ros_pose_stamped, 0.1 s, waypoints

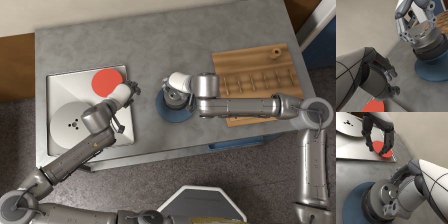R 589 190 134, 1 0 -100, 52 85 1, 51, tips 13 17 134, 26 83 135, 7 85 135, -11 47 60. L 571 359 113, 30 -16 -94, -84 43 -34, 22, tips 15 -32 134, 25 -70 136, 6 -69 136, -11 -70 131. Base. Camera 198 177 1138, 29 4 -95, 7 -100 -2
right_pose: {position: {x: 0.5886, y: 0.1905, z: 0.1343}, orientation: {x: 0.272, y: 0.962, z: 0.003, w: 0.005}}
right_gripper: {position: 0.0511}
right_thumb: {thumb_x: 0.0130, thumb_y: 0.0166, thumb_z: 0.1337}
right_index: {index_x: 0.0261, index_y: 0.0828, index_z: 0.1354}
right_middle: {middle_x: 0.0072, middle_y: 0.0848, middle_z: 0.1354}
right_ring: {ring_x: -0.0108, ring_y: 0.0465, ring_z: 0.0600}
left_pose: {position: {x: 0.5710, y: 0.3593, z: 0.1135}, orientation: {x: -0.513, y: 0.841, z: -0.149, w: 0.091}}
left_gripper: {position: 0.0217}
left_thumb: {thumb_x: 0.0154, thumb_y: -0.0316, thumb_z: 0.1343}
left_index: {index_x: 0.0247, index_y: -0.0696, index_z: 0.1356}
left_middle: {middle_x: 0.0064, middle_y: -0.0693, middle_z: 0.1357}
left_ring: {ring_x: -0.0112, ring_y: -0.0704, ring_z: 0.1313}
base: {forward: 0.0000, left: 0.0000, turn_left: 0.000}

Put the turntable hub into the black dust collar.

right_pose: {position: {x: 0.5886, y: 0.1900, z: 0.1194}, orientation: {x: 0.277, y: 0.961, z: 0.006, w: 0.000}}
right_gripper: {position: 0.0371}
right_thumb: {thumb_x: 0.0130, thumb_y: 0.0476, thumb_z: 0.1269}
right_index: {index_x: 0.0239, index_y: 0.0672, index_z: 0.1325}
right_middle: {middle_x: 0.0075, middle_y: 0.0687, middle_z: 0.1312}
right_ring: {ring_x: -0.0108, ring_y: 0.0449, ring_z: 0.0615}
left_pose: {position: {x: 0.5710, y: 0.3592, z: 0.1136}, orientation: {x: -0.516, y: 0.839, z: -0.146, w: 0.090}}
left_thumb: {thumb_x: 0.0150, thumb_y: -0.0314, thumb_z: 0.1343}
left_index: {index_x: 0.0248, index_y: -0.0690, index_z: 0.1357}
left_middle: {middle_x: 0.0064, middle_y: -0.0695, middle_z: 0.1357}
left_ring: {ring_x: -0.0113, ring_y: -0.0705, ring_z: 0.1313}
base: {forward: 0.0001, left: 0.0008, turn_left: -0.001}
